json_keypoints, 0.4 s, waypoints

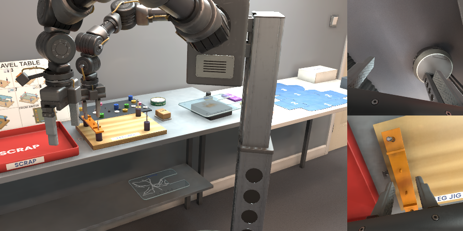R 532 2 945, 0 0 -100, -77 -64 0, 39. L 396 494 1102, 0 0 -100, 0 -100 0, 110. Base. Camera 7 1233 1453, 14 -92 -36, -99 -16 2
{"right": {"points": [531.5, 1.5, 1064.9, 554.8, 20.7, 945.1, 509.1, -17.2, 944.8]}, "left": {"points": [396.3, 494.4, 1222.0, 396.2, 429.4, 1102.0, 396.2, 559.4, 1102.0]}, "base": [0.0, 0.0, 0.000]}

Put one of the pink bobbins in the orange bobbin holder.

{"right": {"points": [498.1, -139.6, 1056.8, 517.1, -123.7, 936.9, 479.5, -154.8, 936.8]}, "left": {"points": [396.0, 493.9, 1222.3, 395.9, 428.9, 1102.3, 395.9, 558.9, 1102.3]}, "base": [0.2, 0.0, 0.000]}
